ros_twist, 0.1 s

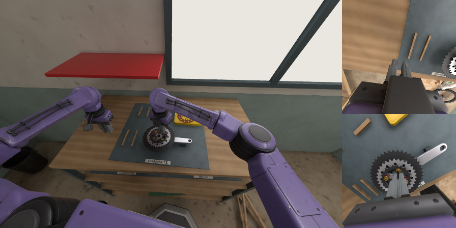R 470 142 109, 0 0 -100, -28 -96 0, 4. L 398 407 123, 0 0 -100, 13 -99 0, 16. Base. Head 13 46. Camera 129 18 597, 68 15 -72, 22 -98 0

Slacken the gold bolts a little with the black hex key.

right_twist: {linear: {x: 0.004, y: -0.003, z: -0.013}, angular: {x: 0.00, y: -0.01, z: 0.17}}
right_gripper: {position: 0.000}
left_twist: {linear: {x: 0.000, y: 0.000, z: 0.000}, angular: {x: 0.00, y: 0.00, z: 0.00}}
left_gripper: {position: 0.016}
cmd_vel: {linear: {x: 0.000, y: 0.000}, angular: {z: 0.00}}
head: {pan: 0.00, tilt: 0.00}
